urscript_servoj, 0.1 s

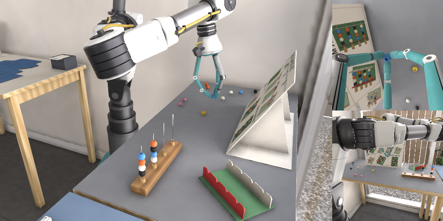R joints 104 75 -76 122 -86 99 101, 444 -286 949, 18 0 -98, -59 80 -10, 13, tips 0 -14 199, 11 6 199, -11 6 198. Torso joints 238. Base. Camera 421 -1143 1283, -15 89 -43, 99 16 0
servoj([1.8230, 1.3068, -1.3349, 2.1379, -1.4986, 1.7203, 1.7665])
rq_move(236)
set_thumb([0.000, -0.014, 0.199])
set_index([0.011, 0.006, 0.199])
set_middle([-0.011, 0.006, 0.198])
set_torso([0.238])
set_base([0.000, 0.000, 0.0000])

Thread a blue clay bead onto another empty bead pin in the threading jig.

servoj([1.8192, 1.5166, -1.2967, 2.1743, -1.4519, 1.7383, 1.5125])
rq_move(255)
set_thumb([0.000, -0.004, 0.195])
set_index([-0.001, -0.002, 0.194])
set_middle([0.000, -0.002, 0.194])
set_base([0.000, 0.000, -0.0002])
